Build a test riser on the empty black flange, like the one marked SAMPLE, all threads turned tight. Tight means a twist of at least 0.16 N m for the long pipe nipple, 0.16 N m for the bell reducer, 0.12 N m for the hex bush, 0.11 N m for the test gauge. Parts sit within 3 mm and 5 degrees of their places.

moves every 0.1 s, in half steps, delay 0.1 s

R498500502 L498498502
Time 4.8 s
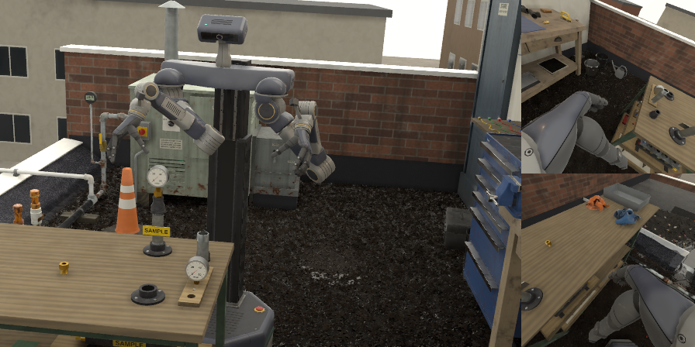C516 R397642771533587464406525476096t515488623i521606624m504606625r487607622l472604602e460638825 L530638763434566463438480576096t515512623i521394624m504394625r487393622l472396602e568664842

R498496502 L498496502
R498488502e500490500 L498488502e500490500
R498480502e500480500 L498478502e498480500
R499472504e500472500 L499470504e498472500
R499462504e500464500 L499462504e500464500
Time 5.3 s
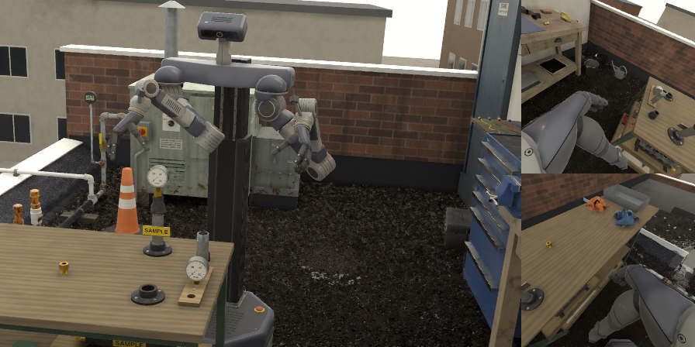C516 R397638771532587464406525476096t515488623i521606624m504606625r487607622l472604602e460634825 L530634763434566464438480576096t515512623i521394624m504394625r487393622l472396602e568660842

R498452502e500456498 L498454502e504456497
R498448502e499452494 L498446502e507450493
R498450502e499454496 L498448502e505452493
R498456502e500458498 L498456502e500458498
R498460502e500460500 L498460502e498462500
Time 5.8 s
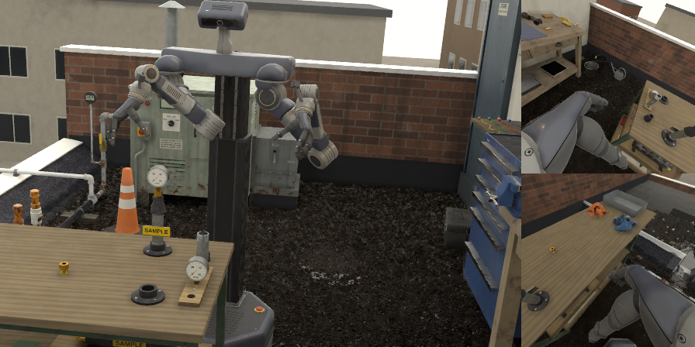C516 R397625771532587464406525476096t515488623i521606624m504606625r487607622l472604602e460621824 L530621763434566464438480576096t515512623i521394624m504394625r487393622l472396602e569647840

R499460504e500460500 L499458504e500460500
R499462504e500462500 L499458504e500460500
R498460502e500460500 L498458502e500460500
R496460503e500460500 L498460502e498462500
R496458503e500460500 L498458502e500460500
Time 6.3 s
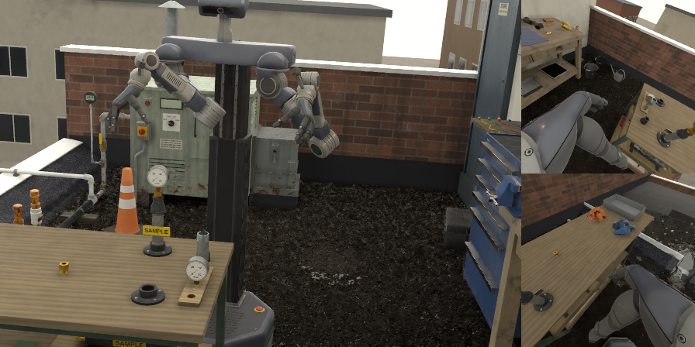C516 R397614771532587464406525476096t515488623i521606624m504606625r487607622l472604602e460610824 L530610763434566464438480576096t515512623i521394624m504394625r487393622l472396602e569636841

R499460504e500462500 L497458505e498460500
R499458504e500460500 L497458505e500460500
R498460502e500460500 L498460502e500462500
R498460502e500460500 L498458502e500460498
R498458502e500460500 L498458502e500460498
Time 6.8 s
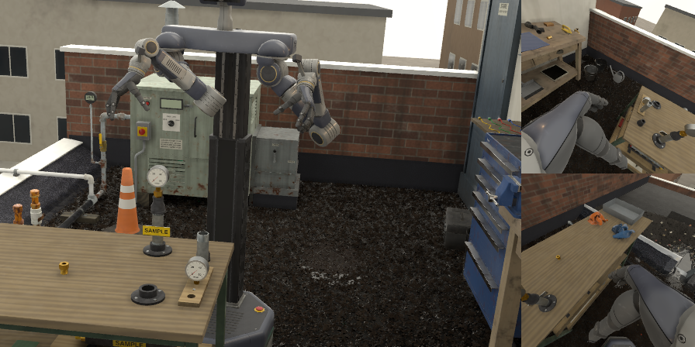C516 R397602771532587464406525476096t515488623i521606624m504606625r487607622l472604602e460599824 L530599763434566464438480576096t515512623i521394624m504394625r487393622l472396602e569625841

R498458502e500460500 L498458502e500460500
R499460504e500460500 L498458502e498460500
R499460504e500460500 L499458504e498460500
R498460502e500460500 L499458504e500460500
R496460503e500460500 L499458504e500460500
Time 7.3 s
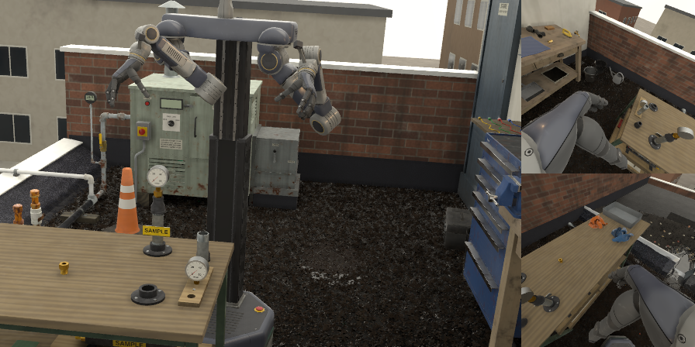C516 R397591771532587464406525476096t515488623i521606624m504606625r487607622l472604602e460588824 L530588763434566464438480576096t515512623i521394624m504394625r487393622l472396602e569614841

R496460503e500460500 L498458502e500460500
R499460504e500462500 L496460503e498462500
R499466504e501466504 L496466503e495466505
R498476502e501472504 L499474504e491474508
R498486502e500484502 L499484504e495486505
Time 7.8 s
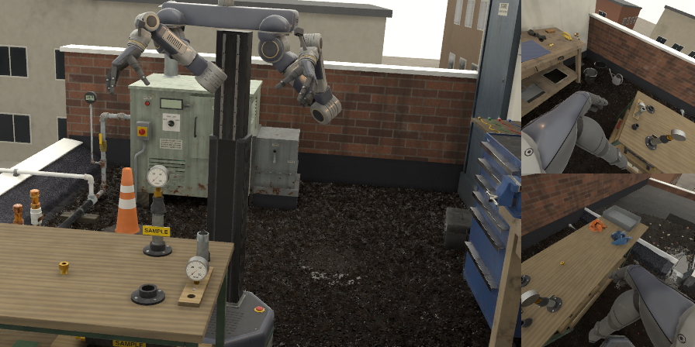C516 R397582771533587464406525476096t515488623i521606624m504606625r487607622l472604602e460578825 L530578763434566464438480576096t515512623i521394624m504394625r487393622l472396602e568604842

hold
hold
hold
B500502500
R497496505 B501507499
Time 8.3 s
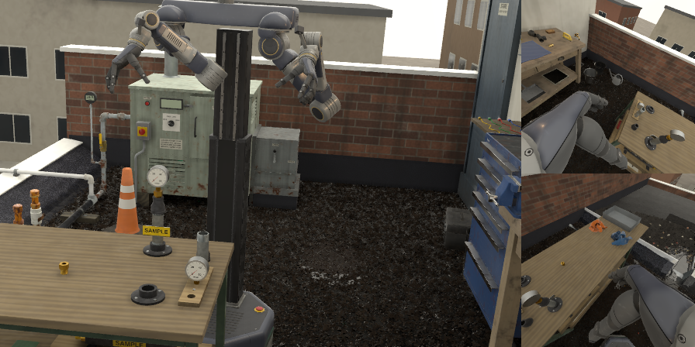C516 R397582771533587464406525476096t515488623i521606624m504606625r487607622l472604602e461577825 L530578763434566464438480576096t515512623i521394624m504394625r487393622l472396602e568604842

B503513497
B504519496
B505525495
B506531494
B507536492
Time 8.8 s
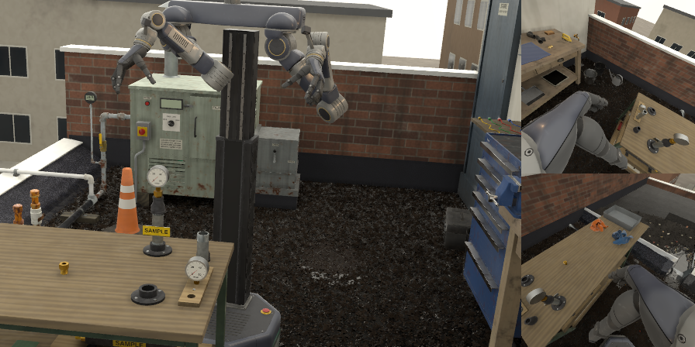C516 R406581767532587463406525477096t515488623i521606624m504606625r487607622l472604602e470577820 L538578757434566465439480577096t515512623i521394624m504394625r487393622l472396602e578604835

B508540491
B509545491
B510549490
B510553489
B511555488
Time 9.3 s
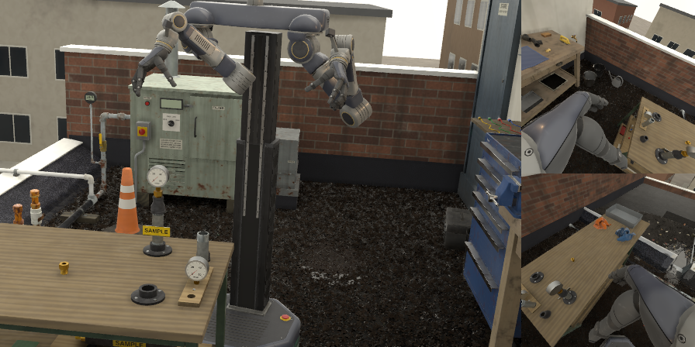C516 R425581759530587462405525481096t515488623i521606624m504606625r487607622l472604602e491577809 L557578744432566467442480579096t515512623i521394624m504394625r487393622l472396602e599604820

B511558489
B512559488
B512561487
B512561487
B512561487
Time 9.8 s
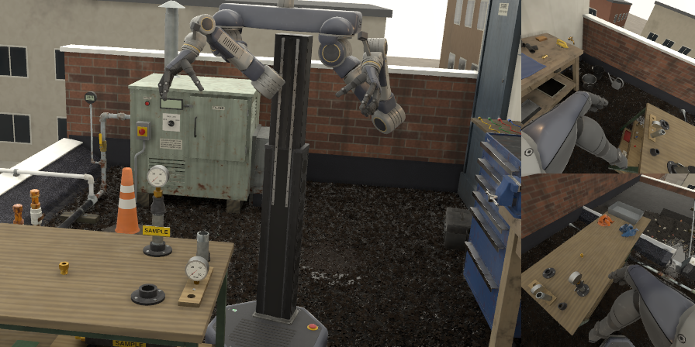C516 R449582746529587461404525485096t515488623i521606624m504606625r487607622l472604602e518577794 L581578724431566471446480582096t515512623i521394624m504394625r487393622l472396602e627603800

B512561488
B512560488
B511557488
B511555488
B511552489
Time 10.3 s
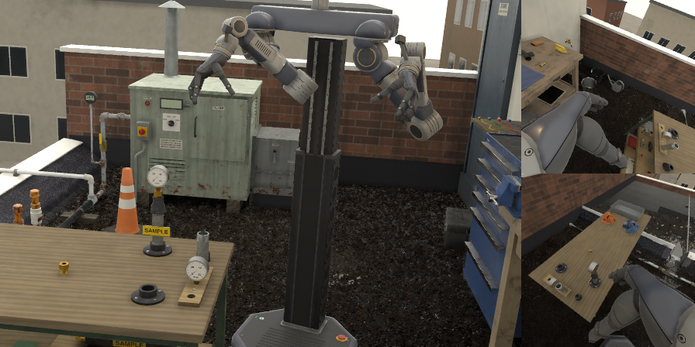C516 R474581734527587459404525490096t515488623i521606624m504606625r487607622l472604602e544577778 L604578706430566474450480584096t515512623i521394624m504394625r487393622l472396602e653603779

B510549490
B509544491
B508540492
B507535493
B506530494
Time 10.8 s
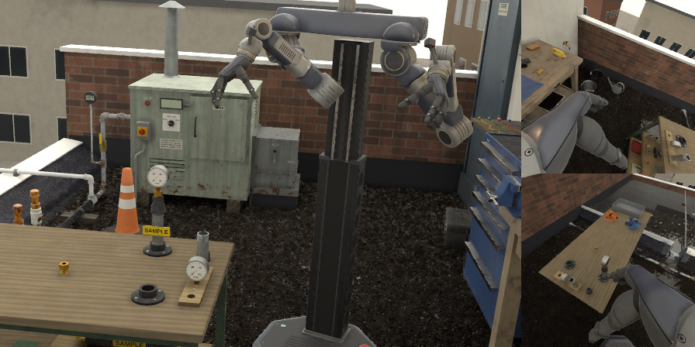C516 R490581723525587458403525493096t515488623i521606624m504606625r487607622l472604602e562577765 L619578691429566476453480586096t515512623i521394624m504394625r487393622l472396602e671603762

B505525495
B503519496
B502513497
B501506498
B502502499
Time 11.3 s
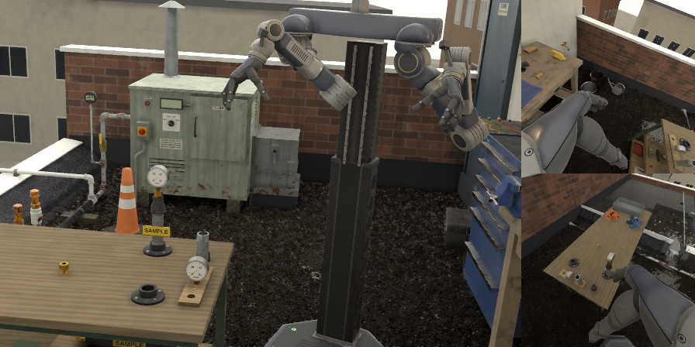C516 R497581719525587458403525495096t515488623i521606624m504606625r487607622l472604602e569577760 L625578685428566477454480587096t515512623i521394624m504394625r487393622l472396602e678603756

B505502499
B511505498
B518508496
B524511495
B529514493
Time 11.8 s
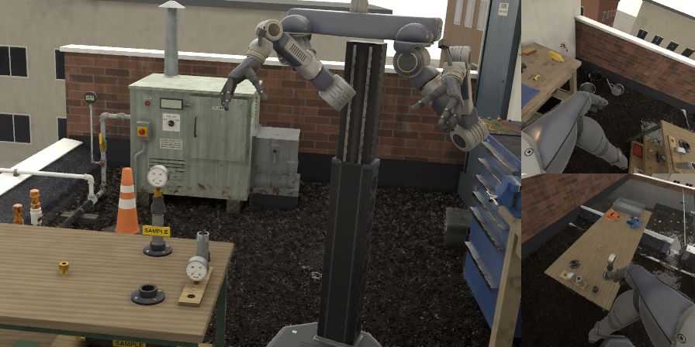C516 R495581714524587458403525495096t515488623i521606624m504606625r487607622l472604602e568577752 L623577678428566478455480587096t515512623i521394624m504394625r487393622l472396602e677603747

B534517492
B539518491
B543519490
B547521489
B550523489
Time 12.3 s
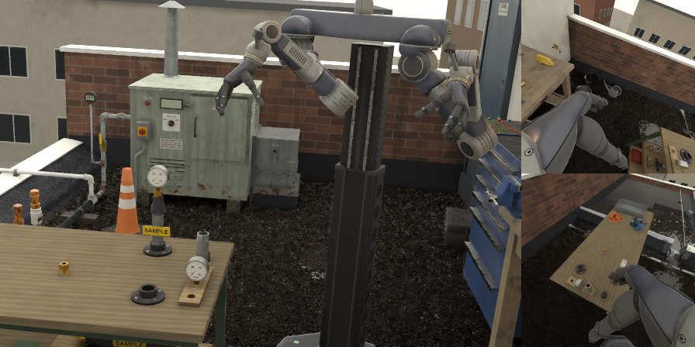C516 R492581692523587457403525499096t515488623i521606624m504606625r487607622l472604602e566577729 L618578652427566480458480589096t515512623i521394624m504394625r487393622l472396602e674603719

B553524488
B555525487
B557526487
B559527487
B559527487
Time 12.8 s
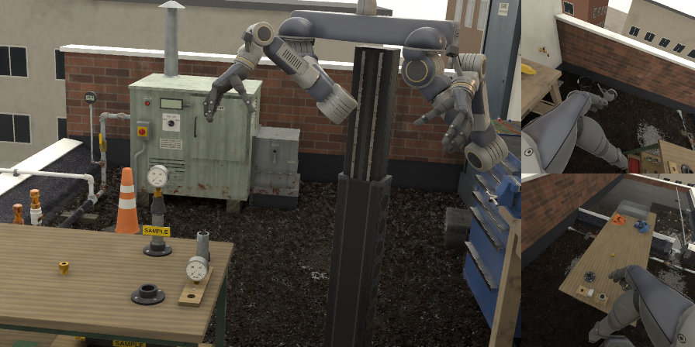C516 R485581664521587456403525504096t515488623i521606624m504606625r487607622l472604602e561577696 L610578618427566484462480591096t515512623i521394624m504394625r487393622l472396602e669603682

B558527486
B557526487
B556525488
B554524488
B551523488
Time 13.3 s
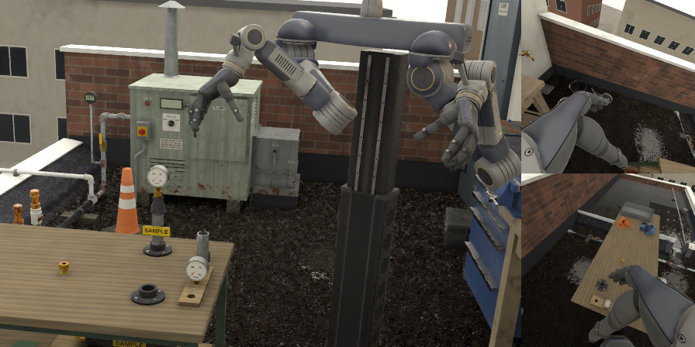C516 R477581634518587455404525509096t515488623i521606624m504606625r487607622l472604602e554577663 L599578582426566488467480592096t515512623i521394624m504394625r487393622l472396602e662603643

B548522489
B544520490
B540518490
B535516492
B530514493
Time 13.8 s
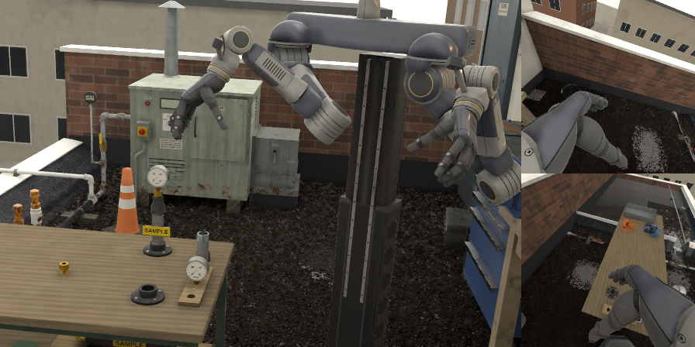C516 R471581612516587454404525512096t515488623i521606624m504606625r487607622l472604602e549577639 L591578555425566491470480593096t515512623i521394624m504394625r487393622l472396602e655604616

B524512494
B519509495
B513506497
B507503499
hold
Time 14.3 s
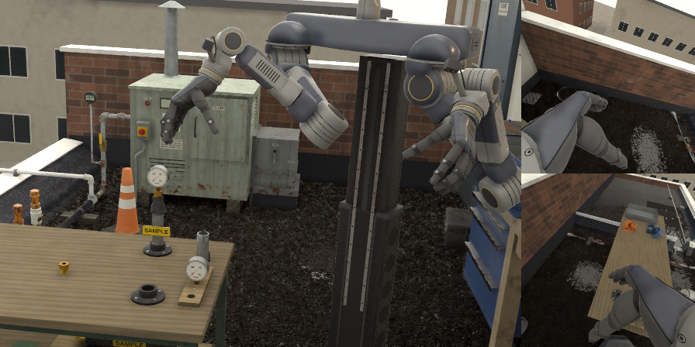C516 R467582603516587454404525514096t515488623i521606624m504606625r487607622l472604602e546577629 L586578545425566492472480594096t515512623i521394624m504394625r487393622l472396602e652603604

hold
hold
hold
hold
hold
